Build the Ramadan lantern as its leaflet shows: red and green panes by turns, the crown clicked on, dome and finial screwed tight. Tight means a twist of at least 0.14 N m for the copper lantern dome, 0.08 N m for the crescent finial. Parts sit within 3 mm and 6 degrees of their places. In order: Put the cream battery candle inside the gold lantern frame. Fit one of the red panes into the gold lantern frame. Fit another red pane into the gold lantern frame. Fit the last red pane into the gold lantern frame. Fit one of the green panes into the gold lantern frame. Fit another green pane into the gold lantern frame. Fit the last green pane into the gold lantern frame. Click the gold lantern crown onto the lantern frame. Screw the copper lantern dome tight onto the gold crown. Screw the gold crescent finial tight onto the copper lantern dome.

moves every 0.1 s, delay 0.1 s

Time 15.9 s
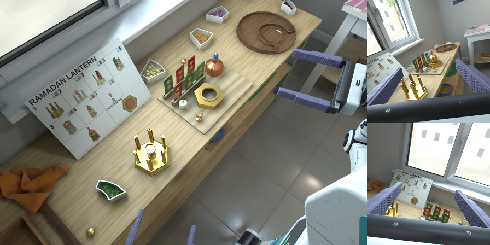C559 R568631369410510543543492590128e649696349 L492676284524507597596514475128e507728182

hold
R500497500 L500497500
R500491500e500491500 L500491500e500491500
R500483500e499483499 L500483500e501482500
R500477500e500477500 L500477500e499477500
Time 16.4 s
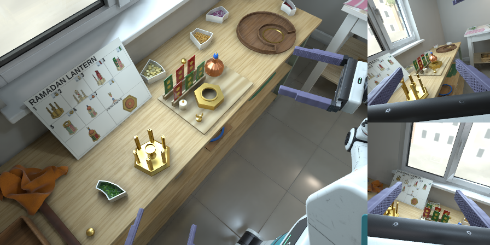C559 R568626369410510543543492590128e649692349 L492671284524507597596514475128e507724182

R500474500e502473502 L500474500e495477501
R500475500e502475502 L500475500e496478501
R500479500e500479500 L500479500e500480500
R500481500e499481499 L500481500e502480500
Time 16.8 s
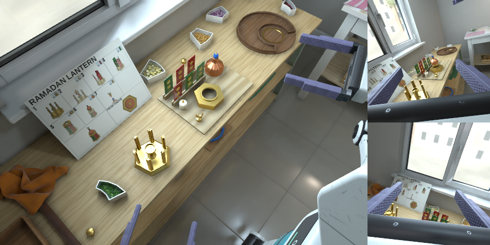C559 R568617369410510543543492590128e650683350 L492662284524507597596514475128e505717183

R500483500e499483498 L500483500e504480499
R500488500e497489497 L500488500e507483498
R500495500 L500495500
hold
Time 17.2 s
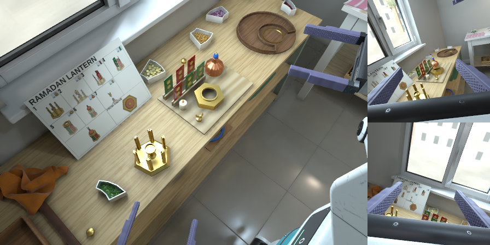C559 R568610369410510543543492590128e649676349 L492655284524507597596514475128e507709182

hold
hold
hold
B501500498
B504500490
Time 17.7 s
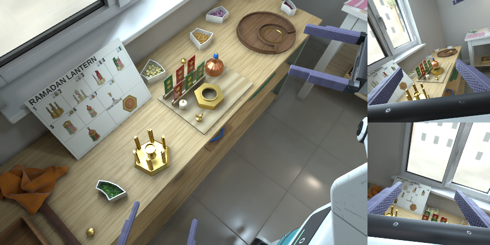C559 R568610369410510543543492590128e649676349 L492656284524507597596514475128e507708182

B509500477
R500500501 B514500463
R501500501 B519499450
L500500501 B523498440
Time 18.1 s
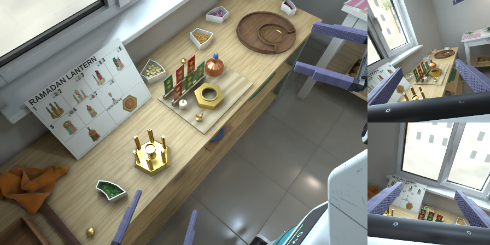C559 R574610372413510549548492587128e653676347 L492656292530507595594514469128e501708189

B526498433
B528499429
R500500500 L500500501 B528499428
B527498431
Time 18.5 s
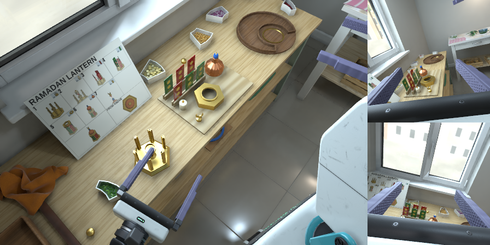C559 R594610380425510565565492576128e666676339 L497656317549507587586514451128e486708215

B525498436
B521498443
B517499454
L500499498 B513500467
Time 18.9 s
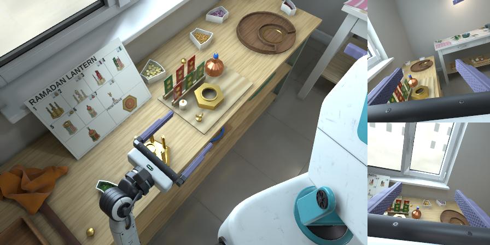C559 R614611383439510579578492562128e677676328 L507656341565507576575514435128e476708243

R499500500 B507500481
L499500499 B503500496
L499500498 B506500511
R499499500 B513500526
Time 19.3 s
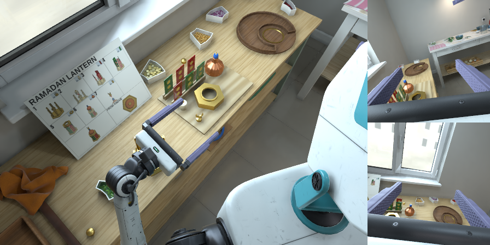C559 R621611383444510582582492557128e680676325 L512655348570507571570514430128e474708252

R497501503 B520501541
B527502553
L499500500 B532502562
R498500501 B535502568
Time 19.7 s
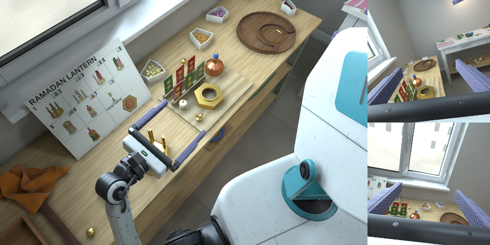C559 R604610396435510576575492566128e669676345 L499655348561507579578514439128e473708249

L499500500 B535502571
B534502569
B532502564
B528502557
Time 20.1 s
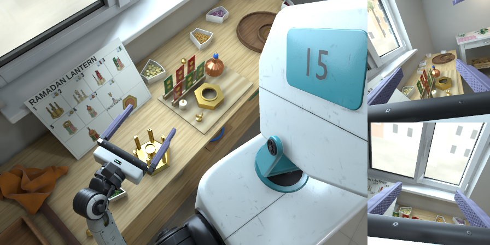C559 R568611415421510560560492580128e644676379 L477655346543507590589514457128e472708243

B523501546
R502499499 L501500500 B516500532
B508500517
hold
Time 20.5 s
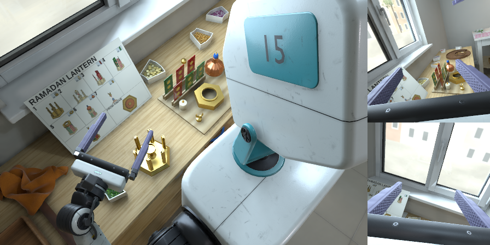C559 R543610424413510548548492588128e623676398 L462656342530507595594514470128e472708240

R502499499 L501499500
R502500499
hold
L500500500
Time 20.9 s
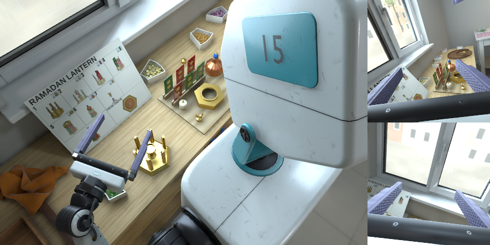C559 R542610424413510548547492588128e621676399 L461655342529507596595514470128e472708240

hold
hold
hold
R490513501495500498495 L489509490494500501500
R479526501490499496487 L478518480487500502500
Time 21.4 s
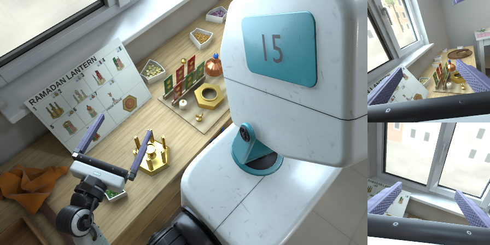C559 R542611424413510547547493588128e621676399 L461656342529508595595514470128e472708240

R471535501486499495500 L473523474484501503500
R467541502484499494479 L471524473483501503500
R466544502483499494500 L470525472482500503500
R466545501483499494493 L470525471482500503500
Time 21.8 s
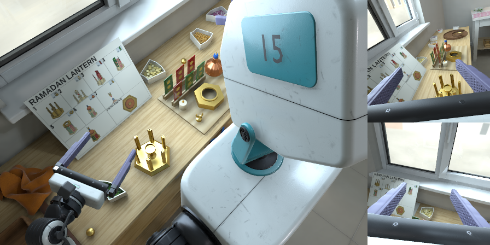C559 R528627424413528542545508589107e623675399 L449666330529532590594510467128e463701230

R467545499484499493500 L470525470482500503500
R470547498486500492492 L469525471482500503500
R474548497488501492500 L469525470482500504500e483477487
R476549495490501492492 L470524470482500504500e484477489
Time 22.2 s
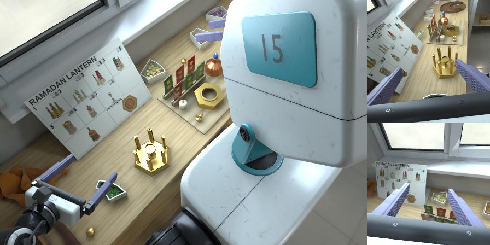C559 R515648424418546533547523585092e626668401 L435677317527556578593504465128e454690222

R480551493493501491500 L472522472483500503500
R484552492495502490492 L476519476485500503500e488474486
R488553490497503490500 L486512485491500502500e493481489
R492553489500503489492 L495504495
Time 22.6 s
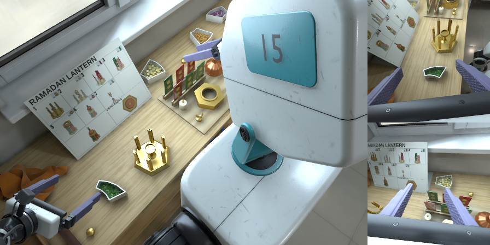C559 R506670421426560530553524581076e623665404 L424686306524574563593500464128e448680217

R496553487502504488500
R497552486503504489493
R498552486503504489500 L500500500
R499553487503503489496
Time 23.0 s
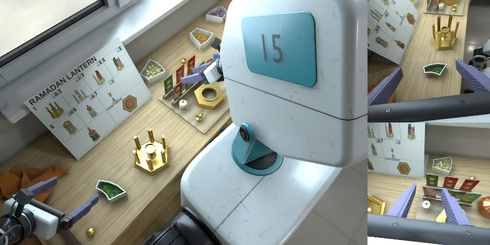C559 R504694415439570536561512579061e614675404 L424686305524574562593500464128e448678216

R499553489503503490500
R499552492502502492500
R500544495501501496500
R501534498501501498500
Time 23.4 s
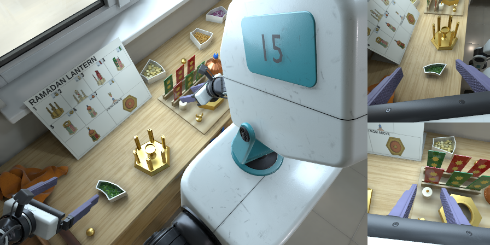C559 R504716411450576541564501577057e608686399 L424686305524574563593500464128e448678215

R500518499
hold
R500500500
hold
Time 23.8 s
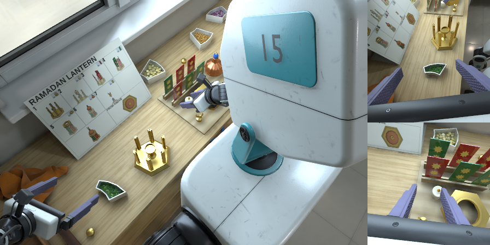C559 R504723410451577542565500576057e609689396 L424686305524574563593500464128e448678215

R501500501500499500500
R503500504500493500500
R507500507500487500500
R509499508499484500500
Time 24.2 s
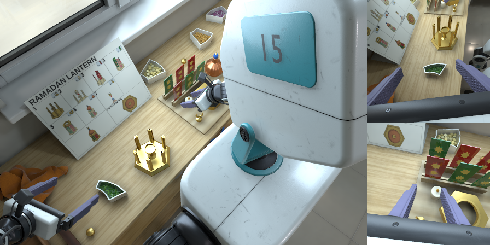C559 R505723412448577539559499581057e611686397 L424686305524574563593500464128e448678215

R509499508499483500500
R509499508500483500500
R509500508500484500500
R505506508500486500500
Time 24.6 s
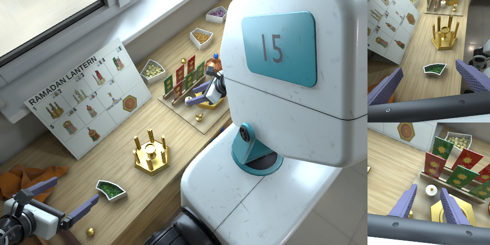C559 R509723415441577524537499593057e623672401 L424686305524574563593500464128e448678215

R499513508500489501500
R494519505500494501500
R490523504500498500500
R488524503
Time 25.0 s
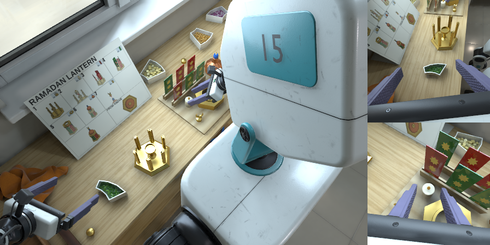C559 R507731418438577516524500597057e624670401 L424686305524574563593500464128e448678215

R489520503
R494512501
hold
hold
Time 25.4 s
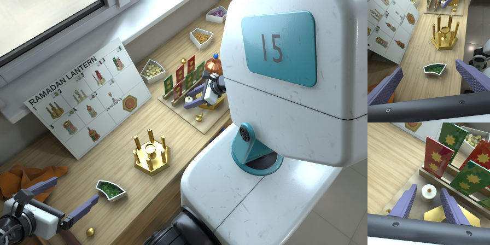C559 R504736419438577516524500597057e621675400 L424686305524574563593500464128e448678215

R500500500500500500460
R500500500500500500460
R500500500500500500460
hold
R500500500500500500461
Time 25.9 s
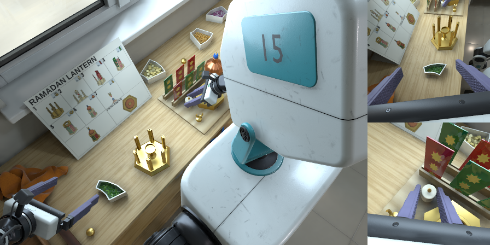C559 R504736419438577516524500597034e620675400 L424686305524574563593500464128e448678215

hold
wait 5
R500489500
R500476500
R500465500
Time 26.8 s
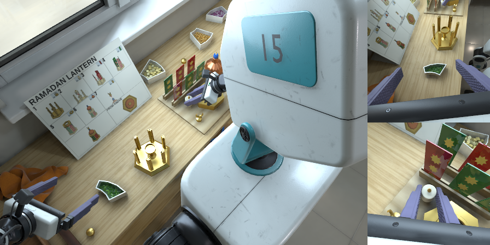C559 R504733419438576516525500597033e621674401 L424686305524574563593500464128e448678215

R500461500
R500464500
R500472500
R500485500
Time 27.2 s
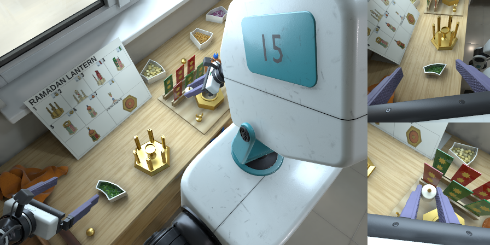C559 R504718419438577516525500597033e621668404 L424686305524574563593500464128e448678215

hold
R500500500
hold
R500498500
R499487499e500493504
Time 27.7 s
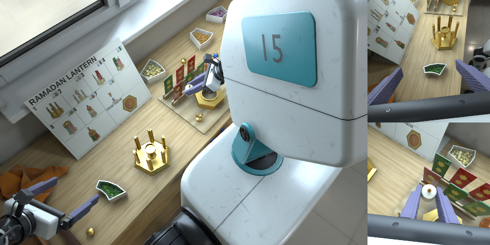C559 R504715419438577516524500597033e621667404 L424686305524574563593500464128e448678215

R498475497
R494467489500499500500
R488464480
R482472470500498500500
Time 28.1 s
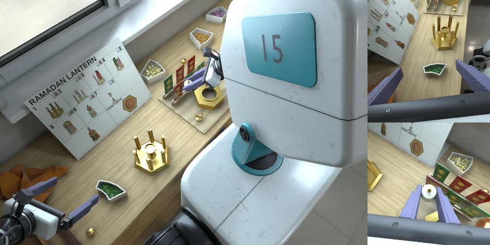C559 R503704415438577516524500597033e620665406 L424686305524574563593500464128e448678216

R477483462500497500500
R475493458500497500500
R475498457500497500500
R475500457499497500500
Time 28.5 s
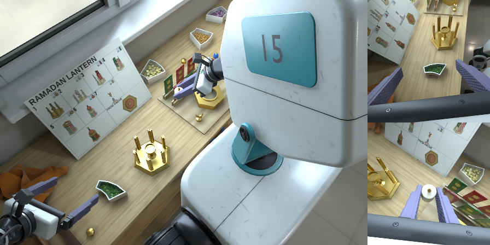C559 R493697399437577514520499598033e605672410 L424686305524574563593500464128e448678215

R475500457499497500500
R475500457500497500500
R474500457500496501500
R474500457
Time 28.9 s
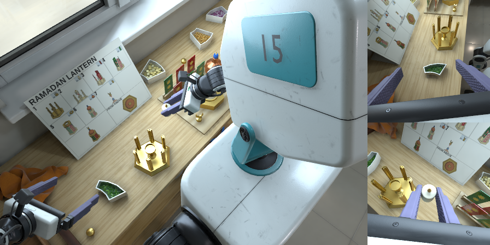C559 R482697380437577510516500599033e584681408 L424686305524574562593500464128e448678215

R475500457500497500500
R476500457500497500500
R477503460499497500500
R484511471
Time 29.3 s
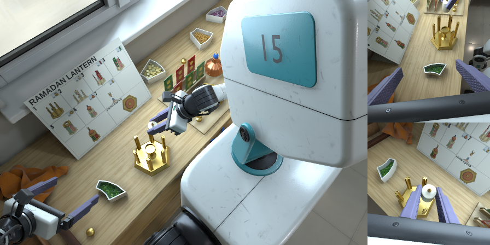C559 R470698359436577507511500599033e559685399 L424686305524574562593500464128e448678215

R491517484500498500500
R497512494
R499504499
hold
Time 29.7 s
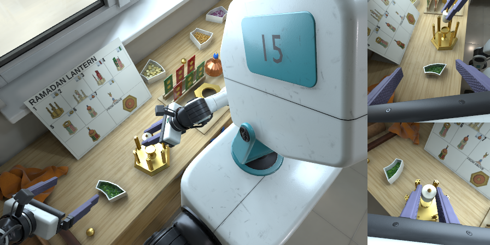C559 R468703355436577506509500600033e557687397 L424686305524574563593500464128e448678215

hold
R501509500
R501519501
R501525501
R500526501
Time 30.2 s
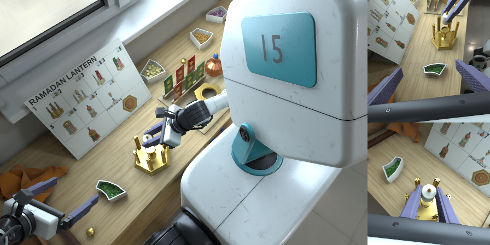C559 R468707355436577506510500600033e560689397 L424686305524574563593500464128e448678215

R500522500
R501516500
R501512500
R500510500
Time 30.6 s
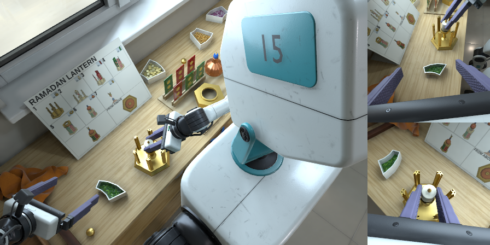C559 R468716355436577506509500600033e565692395 L424686305524574563593500464128e448678215

R500506500
hold
hold
R500501500500500500514
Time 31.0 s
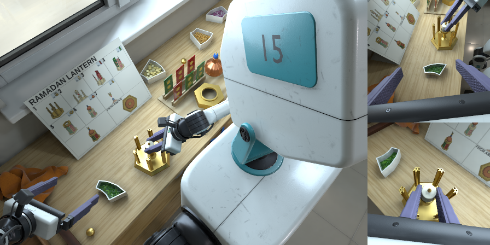C559 R468719355436576506509500600033e566693395 L424686305524574563593500464128e448678215

R500501500500500500513
hold
hold
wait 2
R500493500
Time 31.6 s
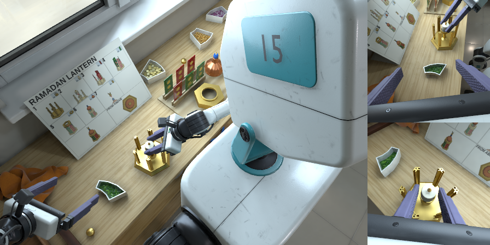C559 R468719355436577506509500600046e566693395 L424686305524574563593500464128e448678215

R500481500
R500468501
R501458503500499500500
R504461512500495500497
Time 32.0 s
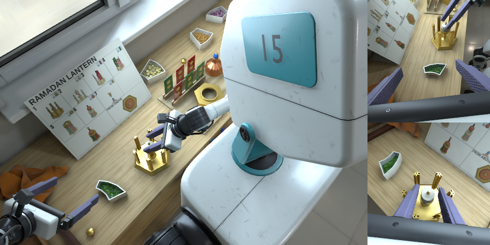C559 R468712355436576506509500600046e563691396 L424686305524574563593500464128e448678216

R509473526500489499507
R513485537500485500504
R515494541500483500500
R515498541500482500490
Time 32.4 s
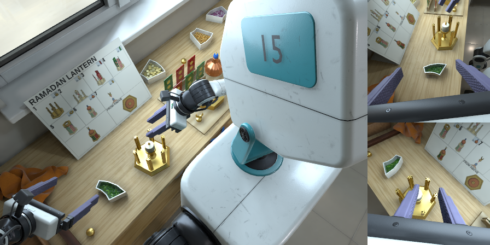C559 R471699365436577497495500600046e569682405 L424686305524574563593500464128e448678215

R515499541500483500494
R515500541500483500500
R516499541500483500500
R516499541500483500495
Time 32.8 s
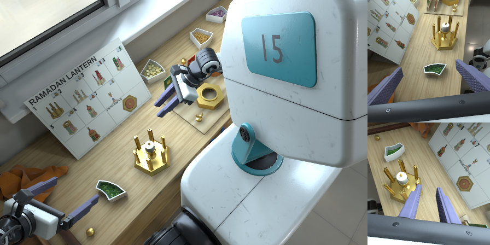C559 R478698383439577480469500595036e587674412 L424686305524574563593500464128e448678215

R516499540500482500500
R516499540500482500491
R517499541500483500500
R517502541500483500497
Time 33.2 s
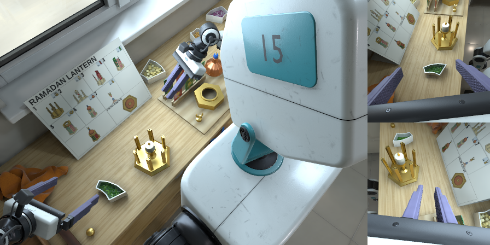C559 R486698404447576463443500582028e591668414 L424686305524574563593500464128e448678216

R516504541501482500500
R513511533501486500500
R508520519501492500500
R504520508501496499500
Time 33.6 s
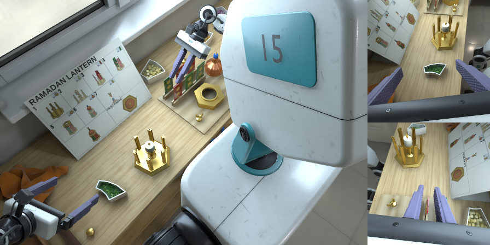C559 R492700418456576452427500568025e586666416 L424686305524574563593500464128e448678215

hold
R500502501
hold
hold
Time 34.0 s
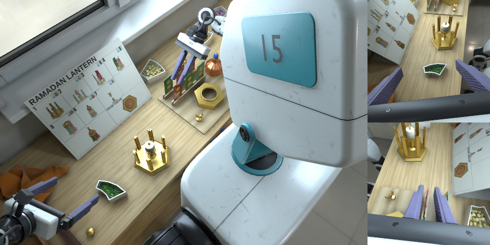C559 R493705421458576451424500565025e584667415 L424686305524574563593500464128e448678215

R501512501
R501525502
R501530501500501500500
R500527501
